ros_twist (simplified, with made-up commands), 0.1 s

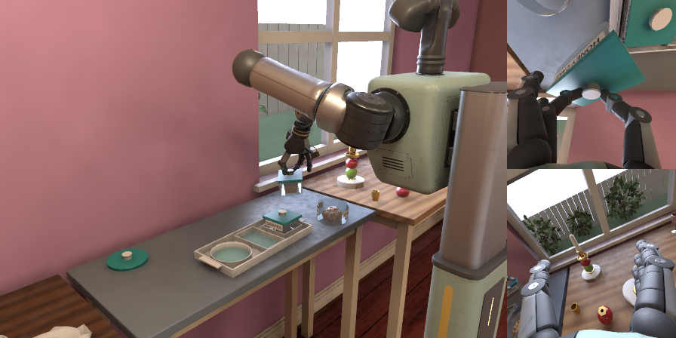R 317 -522 274, 100 -4 -7, -6 -95 -30, 126, tips 0 -75 145, 23 74 147, 0 74 147, -23 74 147. L 529 9 179, 35 -3 -94, 4 100 -2, 22, tips 0 21 144, 23 -77 145, 0 -19 145, -23 -78 145. Base. Camera -482 1011 631, 74 -61 -30, -64 -77 -1

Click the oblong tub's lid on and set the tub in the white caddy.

right_twist: {linear: {x: 0.000, y: 0.000, z: 0.000}, angular: {x: 0.00, y: 0.00, z: 0.00}}
right_gripper: {position: 0.126}
right_thumb: {thumb_x: 0.000, thumb_y: 0.000, thumb_z: 0.000}
right_index: {index_x: 0.000, index_y: 0.000, index_z: 0.000}
right_middle: {middle_x: 0.000, middle_y: 0.000, middle_z: 0.000}
right_ring: {ring_x: 0.000, ring_y: 0.000, ring_z: 0.000}
left_twist: {linear: {x: -0.065, y: 0.164, z: 0.004}, angular: {x: -0.08, y: 0.03, z: 0.70}}
left_gripper: {position: 0.008}
left_thumb: {thumb_x: 0.000, thumb_y: 0.000, thumb_z: 0.000}
left_index: {index_x: 0.000, index_y: 0.000, index_z: 0.000}
left_middle: {middle_x: 0.000, middle_y: 0.000, middle_z: 0.000}
left_ring: {ring_x: 0.000, ring_y: 0.000, ring_z: 0.000}
cmd_vel: {linear: {x: 0.000, y: 0.000}, angular: {z: 0.00}}
